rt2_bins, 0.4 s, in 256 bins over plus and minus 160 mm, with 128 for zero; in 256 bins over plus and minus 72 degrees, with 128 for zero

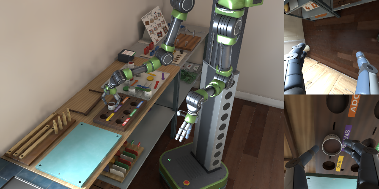R 590 -244 69, -1 0 -100, -78 63 1, 64, tips 0 -41 145, 12 39 147, -12 40 147. L 386 358 166, 50 24 -83, -69 -46 -55, 126, tips 0 75 145, 12 -74 147, -12 -74 147. Base. Camera 1135 1395 1305, -36 -75 -56, -90 43 0

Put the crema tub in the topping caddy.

0 116 121 144 128 128 124 121 128 128 128 128 128 128 128 128 128 128 128 128 128 128 128 0 128 128 128 128 128 128 128 128 128 128 128 128
